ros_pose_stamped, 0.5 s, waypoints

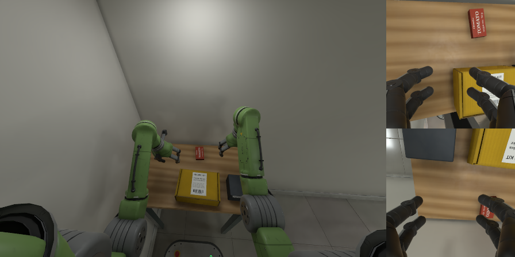R 526 -170 1050, 10 0 -99, -8 100 0, 85, tips 18 -51 146, 18 51 147, -18 50 147, -18 -50 147. L 477 142 1040, 22 -20 -95, -11 -98 18, 55, tips 18 36 147, 18 -36 147, -18 -36 147, -18 36 147. Base. Camera 115 5 1607, 72 4 -70, 6 -100 0
right_pose: {position: {x: 0.5260, y: -0.1698, z: 1.0504}, orientation: {x: -0.041, y: 0.998, z: 0.000, w: 0.052}}
right_gripper: {position: 0.0853}
right_thumb: {thumb_x: 0.0183, thumb_y: -0.0505, thumb_z: 0.1465}
right_index: {index_x: 0.0184, index_y: 0.0508, index_z: 0.1465}
right_middle: {middle_x: -0.0184, middle_y: 0.0504, middle_z: 0.1468}
right_ring: {ring_x: -0.0184, ring_y: -0.0503, ring_z: 0.1469}
left_pose: {position: {x: 0.4766, y: 0.1418, z: 1.0398}, orientation: {x: 0.987, y: -0.046, z: 0.118, w: 0.097}}
left_gripper: {position: 0.0554}
left_thumb: {thumb_x: 0.0185, thumb_y: 0.0358, thumb_z: 0.1468}
left_index: {index_x: 0.0184, index_y: -0.0356, index_z: 0.1468}
left_middle: {middle_x: -0.0184, middle_y: -0.0359, middle_z: 0.1467}
left_ring: {ring_x: -0.0184, ring_y: 0.0358, ring_z: 0.1469}
base: {forward: 0.0000, left: 0.0000, turn_left: 0.000}

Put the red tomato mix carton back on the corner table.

finished: true
